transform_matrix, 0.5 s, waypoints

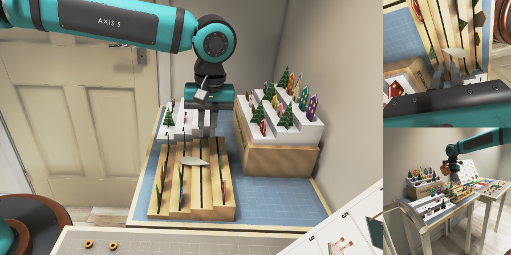R 710 272 137, 0 1 -100, -96 -29 0, 16. Camera 837 -243 475, -26 81 -53, 95 32 2
matrix: 0.287 -0.958 -0.001 0.710 -0.958 -0.287 0.008 0.272 -0.008 -0.001 -1.000 0.137; gripper: 0.016

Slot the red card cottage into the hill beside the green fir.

matrix: 0.297 -0.955 -0.001 0.785 -0.955 -0.297 -0.002 0.161 0.001 0.001 -1.000 0.117
